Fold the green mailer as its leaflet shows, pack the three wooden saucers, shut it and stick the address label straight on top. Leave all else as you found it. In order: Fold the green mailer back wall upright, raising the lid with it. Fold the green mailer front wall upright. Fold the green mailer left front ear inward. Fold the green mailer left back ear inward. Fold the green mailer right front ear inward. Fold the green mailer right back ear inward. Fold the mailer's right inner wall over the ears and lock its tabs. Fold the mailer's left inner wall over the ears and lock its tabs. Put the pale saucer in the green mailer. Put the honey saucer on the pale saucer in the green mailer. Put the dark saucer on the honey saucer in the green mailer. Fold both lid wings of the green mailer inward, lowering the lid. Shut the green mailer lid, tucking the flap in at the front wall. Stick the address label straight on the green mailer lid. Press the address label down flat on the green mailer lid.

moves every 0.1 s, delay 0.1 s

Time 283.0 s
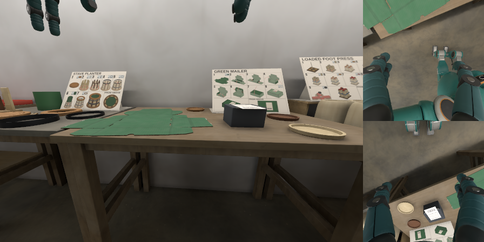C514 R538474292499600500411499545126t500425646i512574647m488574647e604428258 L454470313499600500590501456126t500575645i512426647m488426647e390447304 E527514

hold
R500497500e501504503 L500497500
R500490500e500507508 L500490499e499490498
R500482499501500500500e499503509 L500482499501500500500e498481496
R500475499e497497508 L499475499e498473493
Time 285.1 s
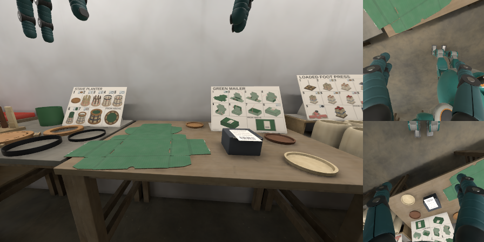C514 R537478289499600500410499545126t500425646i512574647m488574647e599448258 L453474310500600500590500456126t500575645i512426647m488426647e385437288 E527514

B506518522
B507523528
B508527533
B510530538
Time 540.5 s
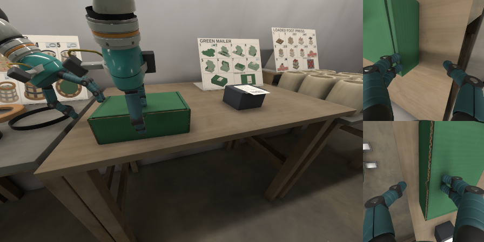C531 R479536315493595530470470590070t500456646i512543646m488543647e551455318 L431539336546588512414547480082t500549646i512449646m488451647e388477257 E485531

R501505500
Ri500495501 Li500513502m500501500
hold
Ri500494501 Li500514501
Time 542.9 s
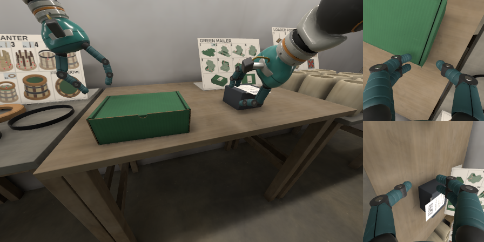C531 R550532346477572565478431569048t500468645i512532647m488534646e623451291 L441523342527596499416523451048t500534646i512469647m488467647e402465271 E485531

R550506508513501504500t500507499i500494499m500494500 L509499504495494503500t500495500i500505500m500505500
R548506505513501503500t500496501i500501501m500500501 L509498505495494504500t500495500i500505500m500505500
R542506503513502503500i500501500 L509499506495494504500t500495500i500505500m500505500
R532504501511502502500 L509498505495495503500t500495500i500505500m500505500
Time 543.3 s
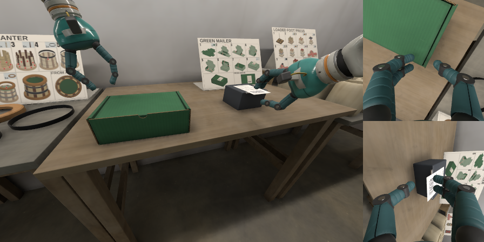C531 R571535349475558578483419556038t500473645i512527646m488528646e633451277 L445523344522597495420515442037t500528646i512475647m488473647e408464275 E485531

R519502500508501501500 L509498505495495503500t500495500i500505500m500505500
L509498505495494504500t500495500i500505500m500505500
L509498505495494504500t500495500i500505500m500505500
L509498505496495503500t500495500i500505500m500505500
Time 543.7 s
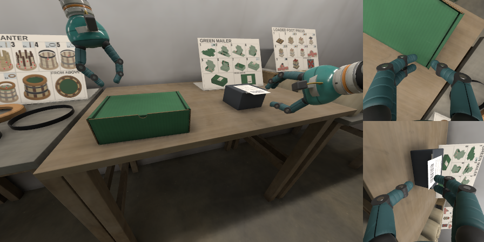C531 R578535349475550583486414548041t500470645i512528646m488529647e635451273 L448522346519598490424508436027t500523646i512480647m488478647e417463280 E485531

L506499504497496502500t500495500m500505500
Lt500494498i500504499m500504499
Lt500489496i500508497m500508497
Lt500499500i500501500m500501500
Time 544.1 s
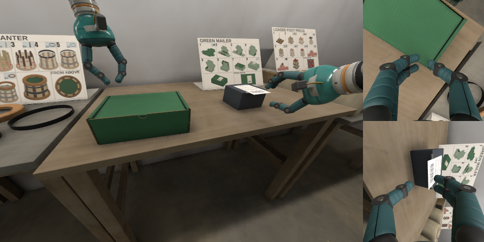C531 R578535349476550583486414548042t500470645i512529646m488529647e635451273 L451521348517598486427503431016t500517645i512484647m488483647e424463283 E485531

R500500501t500501500i500499500m500498500 Lt500497499i500503499m500503499
R498502506500499500500t500502500 Lt500505503i500497502m500498502
R495503513t500501500m500499500 Lt500503501m500499501
R494504516500498500500t500505500i500495500m500495500 Li500497501
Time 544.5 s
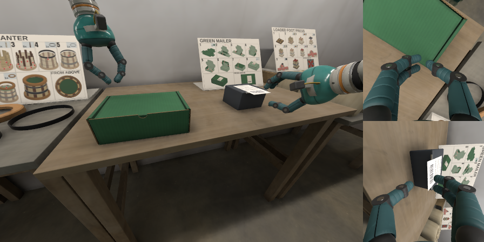C531 R577536351475550583485414548040t500471645i512528646m488527647e635451274 L451521348516598486427503431010t500514645i512487646m488486646e424463283 E485531

R493504517m500495500
R494502516t500505500m500495500e493503512
R495500514t500505500i500495500m500496500 Le501496500
R497500509t500502500i500499500
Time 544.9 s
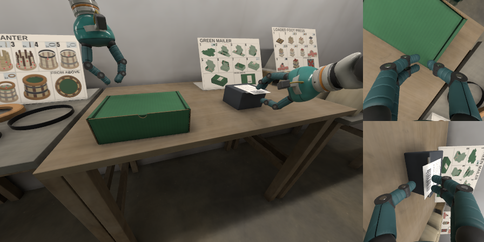C531 R575537357474550582484414548031t500475645i512524646m488523647e633454278 L451521348516598486427503431014t500516645i512485647m488485646e424463283 E485531

Rm500499500
R500502500500499500500t500502500i500499500m500498500
Rt500501500i500499500m500499500
Rt500505500i500495500m500495500
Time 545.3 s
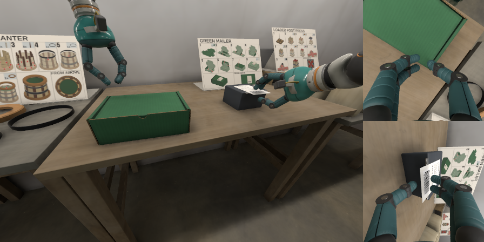C531 R574537360473550582484414548026t500479645i512522646m488521647e632454280 L451521348516598486427503431014t500516645i512485647m488485646e424462283 E485531

Rm500495500
Rt500505500i500496500m500495500
Rt500505500i500495500m500495500
Rt500505500m500495500
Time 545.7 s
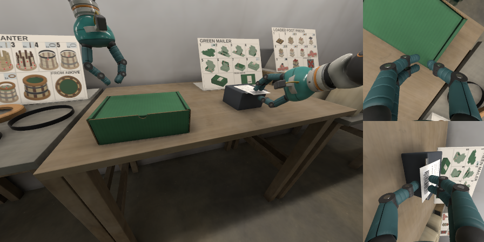C531 R574537360473550582484414548017t500483645i512518646m488516647e632454280 L451521348517598486427503431014t500516645i512485647m488485646e424462283 E485531

Rt500505500i500495500m500495500
Rt500505500i500495500m500494500
Rt500505500i500495500m500494500
Rt500505500i500495500m500499499
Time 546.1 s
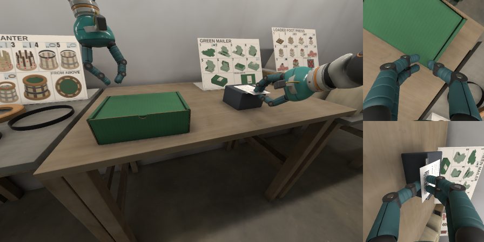C531 R574537360473550582484413548005t500489645i512512647m488511647e632454280 L451521348517598486427503431014t500516645i512485647m488485646e424462283 E485531

Rt500505500i500495500m500500499
Rt500501500i500499500m500497499
R500500500t500504498i500497498m500493498
Rt500507496i500493497m500490497
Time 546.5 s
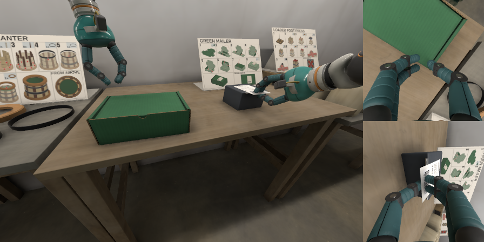C531 R574537359473550582484413548002t500492646i512511647m488511647e632454280 L451521348517598486427503431014t500516645i512485647m488485646e424462283 E485531

Rt500510494i500491496m500489496
Rt500510495m500490496
R501495499
R501486498
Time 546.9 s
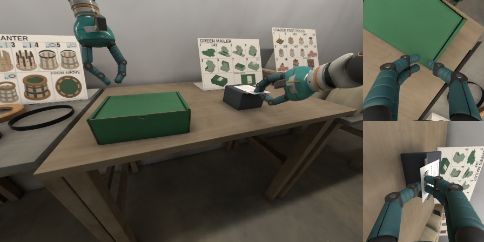C531 R574537360473550582484413547000t500493645i512509646m488509647e632454280 L451521348517598486427503431014t500516645i512485647m488485646e424462283 E485531

R501478496t500508496i500493497
R502472495
R502467496i500493497
R501464496 L500500500
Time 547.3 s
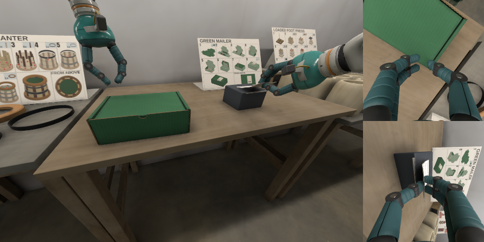C531 R575527358473550582484413547000t500494644i512508646m488507646e634449275 L451521348517598486427503431014t500516645i512485647m488485646e424462283 E485531

R491467498499501500500
R478475501498501500500
R463485503
R452491504498500500500
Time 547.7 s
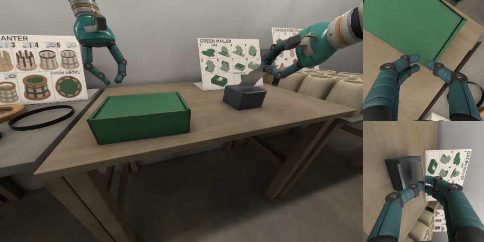C531 R568514358473551582485414549000t500494644i512508646m488507646e635445270 L451521348517598486427503431014t500516645i512485647m488485646e424462283 E485531

R447495502498501500500
R446495499
R447495496499501500500e470507542
R447496494e466505541
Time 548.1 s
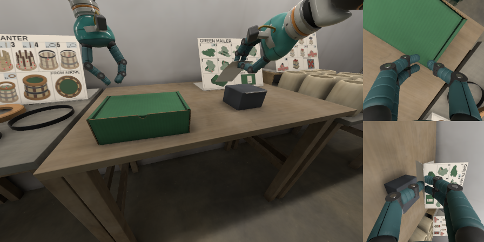C531 R549512358474553581485415550000t500494644i512508646m488507646e627450285 L451521348516598486427503431014t500516645i512485647m488485646e424462283 E485531

R447496492499501500500
R447497489498502500500
R447497487
R448499485499501500500e450506532
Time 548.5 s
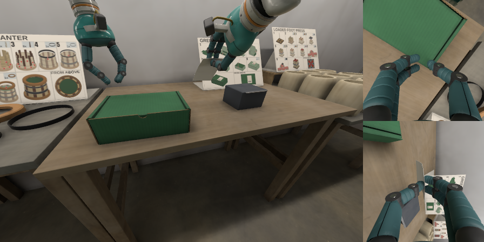C531 R523510354476555580486416553000t500494644i512508646m488507646e611452302 L451521348516598486427503431014t500516645i512485647m488485646e424462283 E485531

R449500483499501500500e446505528
R449500482499502500500e444506524
R450502481e443508519
R450502480499501499500e441508514
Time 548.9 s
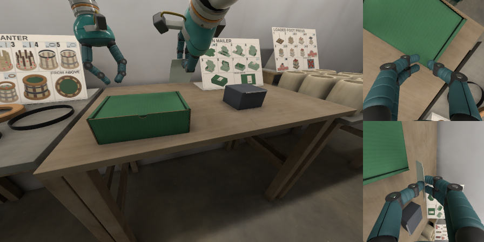C531 R504510347477556580486417554000t500494644i512508646m488507646e588455314 L451521348516598486427503431014t500516645i512485647m488485646e424462283 E485531

R452504480499501499500e441509509
R453504481499502500500e444509505
R461505484e453509501
R469505487500501499500e463506499
